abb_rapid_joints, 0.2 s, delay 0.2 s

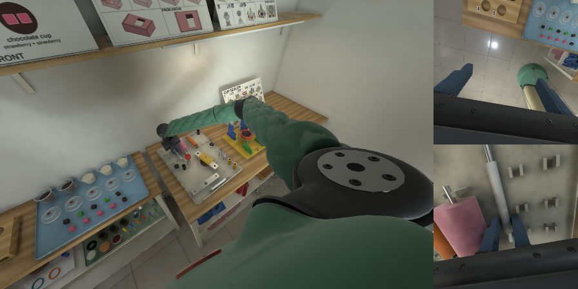R joints 67 35 -97 78 -111 72 47, 842 -241 19, 0 -14 -99, -5 99 -14, 22. L joints -7 108 12 105 109 -90 18, 625 636 593, 0 0 -100, 0 -100 0, 110. Torso joints 851. Base. Head -38 47. Camera 127 -45 830, 54 -42 -73, -61 -79 1
T_ROB_R: MoveAbsJ [67.4,35.0,-97.3,77.7,-111.2,72.2,46.5], vmax, fine, tool0;
T_ROB_R: g_MoveTo 21.7;
T_ROB_L: MoveAbsJ [-6.7,108.5,12.3,104.9,108.9,-89.8,18.0], vmax, fine, tool0;
T_ROB_L: g_MoveTo 110.0;
Set_torso [851.5];
Set_base [0.0,0.0,0.0];
Set_head [-37.6,46.9];

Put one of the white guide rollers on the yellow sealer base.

T_ROB_R: MoveAbsJ [67.4,34.9,-97.3,77.7,-111.2,72.2,46.6], vmax, fine, tool0;
T_ROB_R: g_MoveTo 0.0;
Set_head [-37.5,46.9];
